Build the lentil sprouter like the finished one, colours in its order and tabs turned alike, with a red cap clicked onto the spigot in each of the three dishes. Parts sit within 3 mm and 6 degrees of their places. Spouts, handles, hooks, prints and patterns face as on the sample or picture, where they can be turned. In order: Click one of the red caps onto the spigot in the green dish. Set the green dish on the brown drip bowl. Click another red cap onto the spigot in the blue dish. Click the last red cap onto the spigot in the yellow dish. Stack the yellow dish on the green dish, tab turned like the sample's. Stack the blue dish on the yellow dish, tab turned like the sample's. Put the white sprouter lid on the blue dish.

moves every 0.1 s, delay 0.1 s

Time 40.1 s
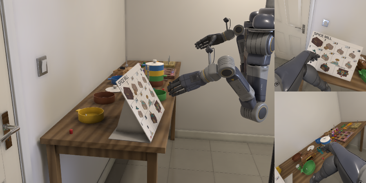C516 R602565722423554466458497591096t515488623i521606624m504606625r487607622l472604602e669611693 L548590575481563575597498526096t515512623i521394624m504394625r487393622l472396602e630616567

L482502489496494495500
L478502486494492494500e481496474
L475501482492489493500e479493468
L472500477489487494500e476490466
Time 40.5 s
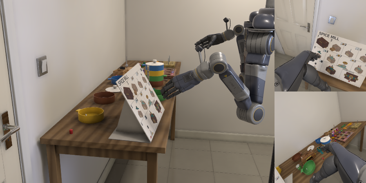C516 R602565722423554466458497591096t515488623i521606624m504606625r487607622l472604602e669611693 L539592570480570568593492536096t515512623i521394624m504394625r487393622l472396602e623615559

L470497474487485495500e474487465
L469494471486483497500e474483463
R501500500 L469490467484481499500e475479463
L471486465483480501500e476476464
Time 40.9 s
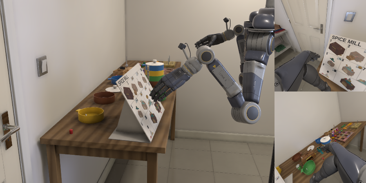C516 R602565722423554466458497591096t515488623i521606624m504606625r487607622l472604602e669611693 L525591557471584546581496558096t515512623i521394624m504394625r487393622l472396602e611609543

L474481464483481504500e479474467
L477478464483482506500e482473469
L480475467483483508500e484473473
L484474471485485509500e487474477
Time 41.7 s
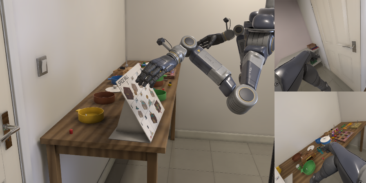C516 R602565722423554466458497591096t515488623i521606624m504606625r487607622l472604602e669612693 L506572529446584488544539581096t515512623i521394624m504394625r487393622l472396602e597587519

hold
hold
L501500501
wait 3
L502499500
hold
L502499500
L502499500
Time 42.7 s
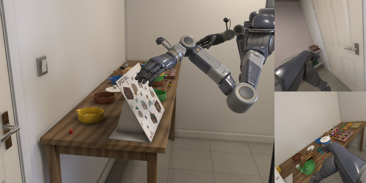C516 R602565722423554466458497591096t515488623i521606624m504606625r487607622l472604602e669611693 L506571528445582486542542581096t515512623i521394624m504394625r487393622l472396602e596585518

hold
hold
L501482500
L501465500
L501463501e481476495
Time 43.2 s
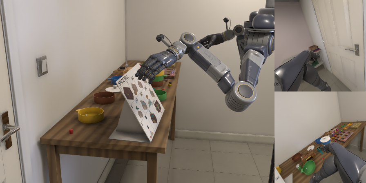C516 R602565722423554466458497591096t515488623i521606624m504606625r487607622l472604602e669611693 L506566528445582486542542581096t515512623i521394624m504394625r487393622l472396602e595584518

L501471500e486480495
L502484500e493489498
L502495500
hold
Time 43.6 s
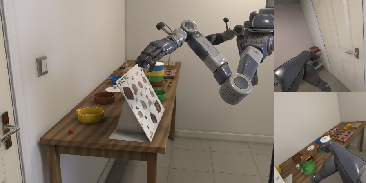C516 R602565722423554466458497591096t515488623i521606624m504606625r487607622l472604602e669611693 L506556528445583486542542581096t515512623i521394624m504394625r487393622l472396602e589576516

hold
hold
L501499500
B505497499
B513493497
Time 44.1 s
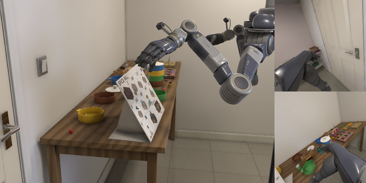C516 R602565722423554466458497591096t515488623i521606624m504606625r487607622l472604602e669611693 L506556528445582486542542581096t515512623i521394624m504394625r487393622l472396602e589576516

B523488494
L497500505499499500500 B532483492
B540479490
B546475489
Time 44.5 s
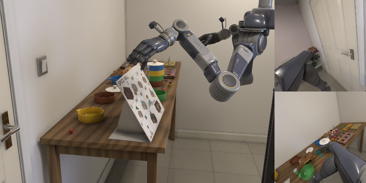C516 R596564732422554467459497591096t515488623i521606624m504606625r487607622l472604602e663611700 L496556540445582486543542580096t515512623i521394624m504394625r487393622l472396602e580576525

B550472488
B553471487
B555470486
B556470486
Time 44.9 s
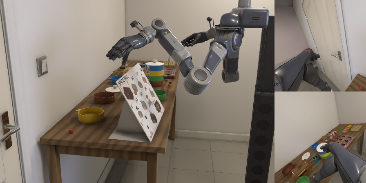C516 R582565755421554470463497593096t515488623i521606624m504606625r487607622l472604602e649611718 L475556566444582488546542578096t515512623i521394624m504394625r487393622l472396602e560575546

B555470487
B551472487
B547475488
B541478490
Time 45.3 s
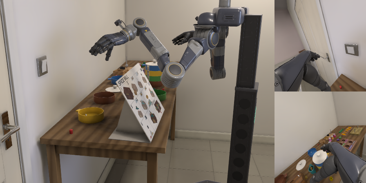C516 R569565778420554473467498594096t515488623i521606624m504606625r487607622l472604602e635611739 L454556595444582490549542576096t515512623i521394624m504394625r487393622l472396602e538576571

B534482492
B525486494
B517491496
hold
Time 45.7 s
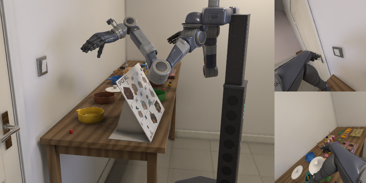C516 R563565792419554475469498595096t515488623i521606624m504606625r487607622l472604602e626611753 L443556611444582491551542575096t515512623i521394624m504394625r487393622l472396602e526576587

hold
hold
hold
hold
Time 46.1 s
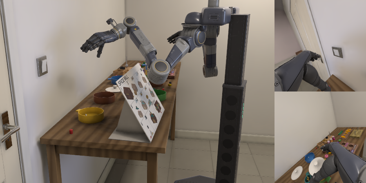C516 R563564791419554476469497595096t515488623i521606624m504606625r487607622l472604602e625611754 L444555610444582492550542575096t515512623i521394624m504394625r487393622l472396602e524576589

hold
hold
hold
hold
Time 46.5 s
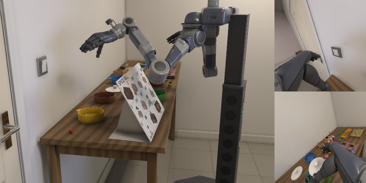C516 R562565792419554475469497595096t515488623i521606624m504606625r487607622l472604602e625611754 L443556612444582492551542575096t515512623i521394624m504394625r487393622l472396602e524576589

hold
hold
L500499501
L499499503502499499500e497488494
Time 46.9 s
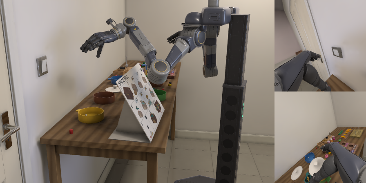C516 R563565792419554475469497595096t515488623i521606624m504606625r487607622l472604602e625611754 L443556611444582492551542575096t515512623i521394624m504394625r487393622l472396602e524576589

L500498503503497499500e497474486
L501498501504495498500e497468484
L502499498504495498500e498469487
L503500497502496498500e499478492
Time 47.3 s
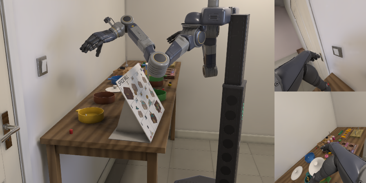C516 R563565792419554475469497595096t515488623i521606624m504606625r487607622l472604602e625611755 L442555612446584493547537580096t515512623i521394624m504394625r487393622l472396602e523566585

hold
L501500499500499500500
hold
hold
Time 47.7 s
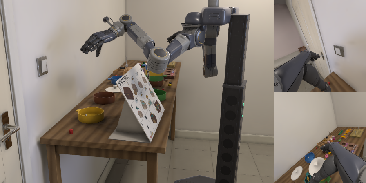C516 R562565792419554475469497595096t515488623i521606624m504606625r487607622l472604602e625611754 L443556611447585492545536582096t515512623i521394624m504394625r487393622l472396602e523561582

hold
Ri499500500m500496500
Ri497500500m500476497r500484501l500495502
Ri496500500m501450480r500456492l502471507
Ri495500500m502446456r502438465l506442491
Rm502467457r503453448l507442463
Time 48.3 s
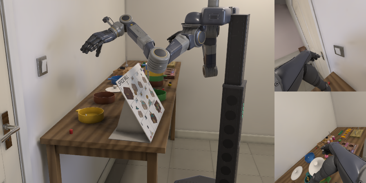C516 R563565792419554475469497595089t515488623i518605624m504578620r487586622l472594606e625611754 L443556611447585492545536582096t515512623i521394624m504394625r487393622l472396602e523561582

Rm501488475r502480458l505469455 L502499500
Rr501497481l501493468
Rm500499495l500502488
Rr500500498l500500496
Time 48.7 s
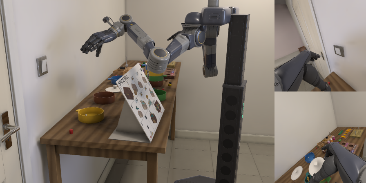C516 R563565792419554475469497595072t515488623i515605624m506544579r490539570l479539564e625611754 L443556611447585492545536582096t515512623i521394624m504394625r487393622l472396602e523561582

Rr500501496l500500498
Rr500500498
Rr500500498
R501501499500498499500t500506502i500488502r500500499 L501505500500501500500
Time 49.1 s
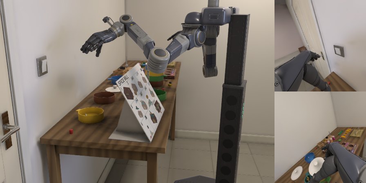C516 R563565792419554475469497595072t515488623i515605624m506544575r490540567l478539560e625611754 L443556611447585492545536582096t515512623i521394624m504394625r487393622l472396602e523561582

R499504497501493496500t500512502i500483502 L501521500498504502500e513513494
R497507494503487493500t500511501i500485501 L501533499496506503500e520520493
R495511491505481491500t500511500i500489500 L502531499496506503500e520521495
R493514489507477489500t500509500i500489500 L502522500498504502500e515515497
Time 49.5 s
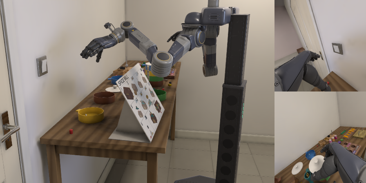C516 R562567790426559468459498591053t515498625i515590626m506544575r490540566l478539560e626610758 L443564611445583492549540578096t515512623i521394624m504394625r487393622l472396602e528566580

R492517488508475488500t500510500i500489500 L502511501499502501500
R492518487510474489500t500510500i500496500e504491518
R492519486511474490500t500509500i500497500e509490518 L501499500
R492519486512474491500t500499500i500497500e513488517
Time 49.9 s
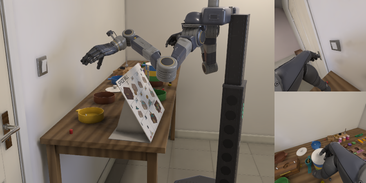C516 R559575785453575453428497569036t515510625i515578626m506544575r490540566l478539560e628607765 L443570611443582492551542575096t515512623i521394624m504394625r487393622l472396602e532571579

R493520485513474492500t500509499i501485498m500500498r500501499l500501498e509489514
R493521484513474493500t500503500i500499500m500499500r500501500l501500500e508490513
R492522483514474495500t500504500m500500501e505492511
R493523484515475497500m500500501r500500501l500500501e500496506
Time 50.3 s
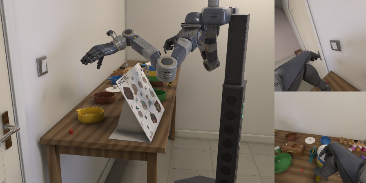C516 R556585778483588456406499534024t515517625i516569625m506543573r490540565l479539559e632602772 L443570611443582492551542575096t515512623i521394624m504394625r487393622l472396602e532570579

R493523483515474498500
R493524482515474500500i500501500
R494524483515474502500
R495524483515474503500
